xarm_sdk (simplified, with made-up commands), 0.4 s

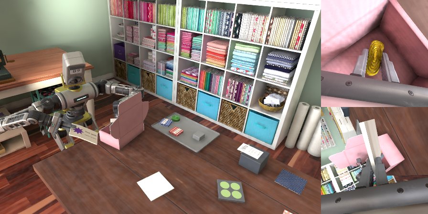R 423 -237 206, 51 73 -46, -26 -37 -89, 6. L 493 28 39, 42 -36 -83, -65 -76 0, 26. Base. Camera 1514 -717 962, -58 65 -49, 74 67 2
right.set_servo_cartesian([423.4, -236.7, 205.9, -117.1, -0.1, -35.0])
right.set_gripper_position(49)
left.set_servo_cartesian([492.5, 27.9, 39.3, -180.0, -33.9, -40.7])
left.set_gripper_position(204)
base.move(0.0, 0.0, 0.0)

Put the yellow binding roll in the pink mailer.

right.set_servo_cartesian([423.3, -236.7, 206.0, -117.0, -0.1, -35.0])
right.set_gripper_position(0)
left.set_servo_cartesian([491.8, 28.6, 20.3, -179.9, -34.0, -40.7])
left.set_gripper_position(198)
base.move(-0.1, 0.0, 0.0)
